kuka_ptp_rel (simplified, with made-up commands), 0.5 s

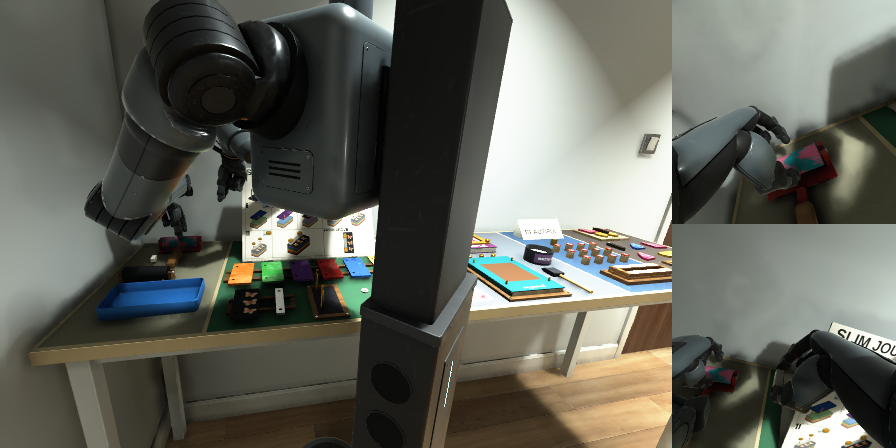R joints 63 56 -76 123 40 -98 144, 555 -119 188, 21 20 -96, 54 -84 -6, 10, tips 19 29 123, 25 65 125, 6 45 63, -14 43 56. L joints 46 12 -42 63 41 -47 12, 690 -44 61, -1 -19 -98, -84 53 -9, 25, tips 17 -19 124, 26 -77 125, 6 -44 73, -13 -41 65. Torso joints 701. Base. Camera -237 431 389, 54 -79 -29, -82 -58 4

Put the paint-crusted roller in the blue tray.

R: PTP_REL {A1 -0.44, A2 2.18, A3 1.36, A4 3.06, A5 1.01, A6 -1.07, A7 0.12}
R: GRIP(0.0)
R: SET_thumb({thumb_x -1.1, thumb_y -2.4, thumb_z 0.3})
R: SET_index({index_x 0.0, index_y 1.3, index_z 0.3})
L: PTP_REL {A1 3.92, A2 -2.68, A3 -1.72, A4 -5.03, A5 -5.73, A6 -5.22, A7 7.38}
L: GRIP(29.0)
L: SET_middle({middle_x 0.0, middle_y 0.1, middle_z 1.3})
SET_base({forward 0.0, left 0.0, turn_left 0.05})
